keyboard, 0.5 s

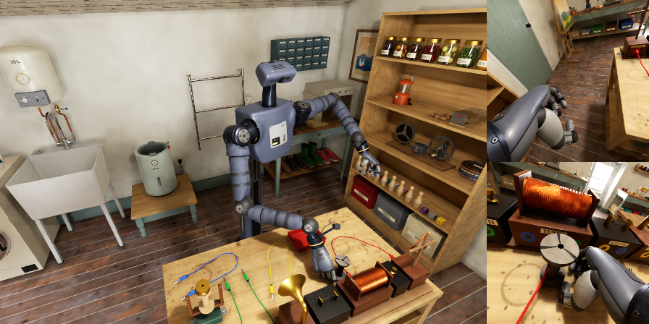R 333 937 654, 35 94 1, 1 0 -100, 14, tips 17 27 107, 17 68 108, 6 44 74, -10 40 66, -21 39 60. L 672 796 1163, -21 93 -29, -82 0 57, 14, tips 17 -26 106, 17 -68 108, 7 -44 74, -10 -40 66, -21 -40 59. Base. Camera 1798, -2 50 86, 100 4 0

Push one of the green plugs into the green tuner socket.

R> a19 r53 s8 L> x1
